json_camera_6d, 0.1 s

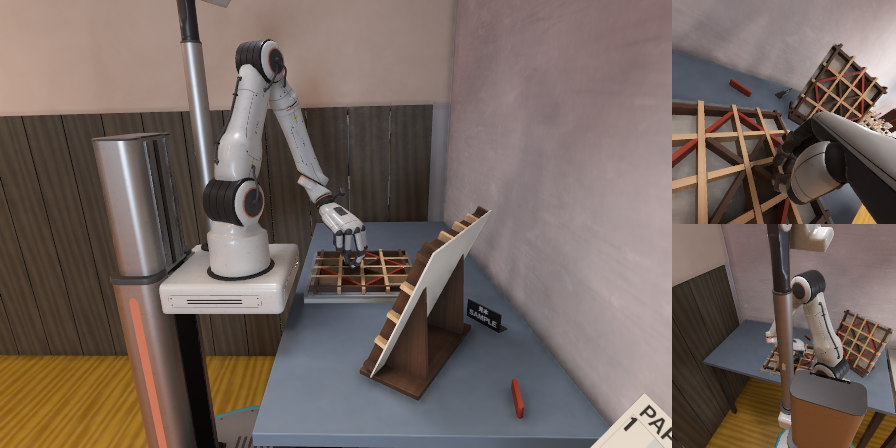R 51 117 1224, 8 97 23, 67 12 -73, 10, tips 21 50 176, 34 81 178, 8 83 178, -14 60 81, -32 60 74. Base. Camera 554, -3 -96 -29
{"arm": {"position": [0.051, 0.117, 1.224], "rotation": [0.735, -0.217, 0.643, 0.673, 0.119, -0.730], "gripper": 0.010, "thumb": [0.021, 0.050, 0.176], "index": [0.034, 0.081, 0.178], "middle": [0.008, 0.083, 0.178], "ring": [-0.014, 0.060, 0.081], "little": [-0.032, 0.060, 0.074]}, "base": [0.000, 0.000, 0.000]}

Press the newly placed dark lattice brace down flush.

{"arm": {"position": [0.056, 0.123, 1.212], "rotation": [0.736, -0.217, 0.641, 0.671, 0.113, -0.733], "gripper": 0.012, "thumb": [0.022, 0.049, 0.176], "index": [0.034, 0.083, 0.178], "middle": [0.008, 0.084, 0.178], "ring": [-0.014, 0.060, 0.087], "little": [-0.031, 0.056, 0.082]}, "base": [0.000, 0.000, 0.000]}
